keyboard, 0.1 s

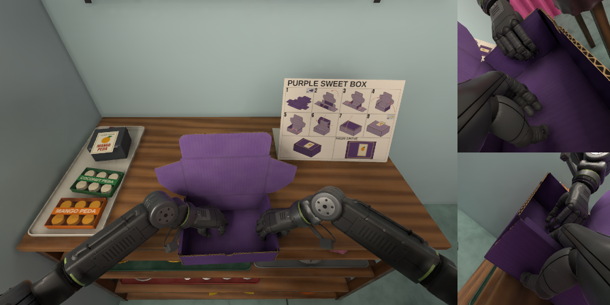R 117 603 251, -9 100 0, -100 -9 2, 13, tips 13 29 102, 18 54 105, 4 56 105, -10 57 102, -24 57 91. L -41 615 268, 12 99 1, -96 12 -24, 20, tips 13 -23 104, 18 -55 106, 4 -56 105, -11 -56 102, -24 -58 91. Base. Camera 1471, 0 72 69, 100 0 0

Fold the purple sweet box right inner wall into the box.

R> x13 L> z12
